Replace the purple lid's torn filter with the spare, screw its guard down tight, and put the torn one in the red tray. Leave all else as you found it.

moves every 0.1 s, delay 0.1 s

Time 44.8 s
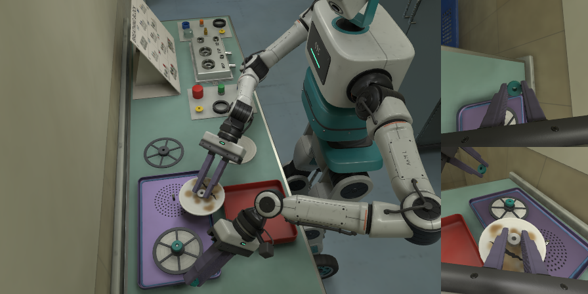C548 R493717397458554427413500550026e534695518 L484712333433562459439423483027e601656342

R554499488500491499500
R554499488500491500500
R554499489500491500500
R551501490500492500500
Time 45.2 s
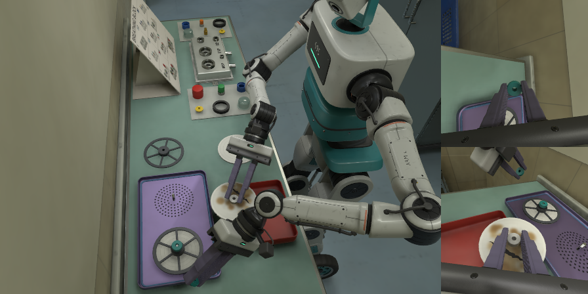C548 R517717391468554422408500538026e537699516 L484712333433562459439423483027e601656342

R538511492500494500500
R524521494500496499500
R510525498
R503524500500499500500
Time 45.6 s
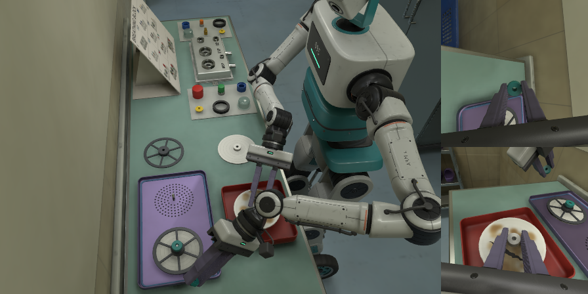C548 R528724389473555421405501532026e542703515 L484712333433562459439423483027e601656342

R500518501
R500511500500500500518
R499505500
hold
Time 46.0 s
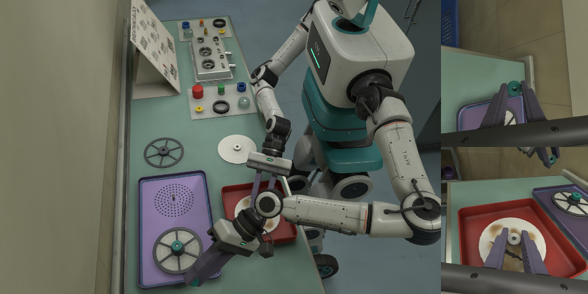C548 R528730389473555421405500532026e543705516 L484712333433562459439423483027e601656342

hold
hold
hold
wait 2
R500494500
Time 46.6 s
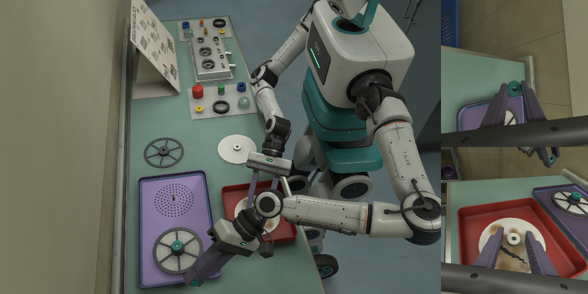C548 R528730389473555421405500532044e543705516 L484712333433562459439423483027e601656342

R500487500
R500475502
R499468508
R496476525e485492519
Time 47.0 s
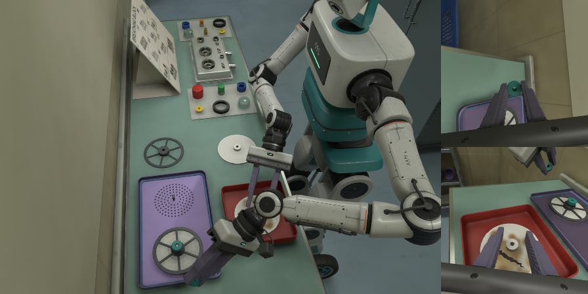C548 R528720390473555421405500532044e540702516 L484712333433562459439423483027e601656342

R492489542501499500500e484497537
R491498550502499499500
R491502551502499499500
R491503551
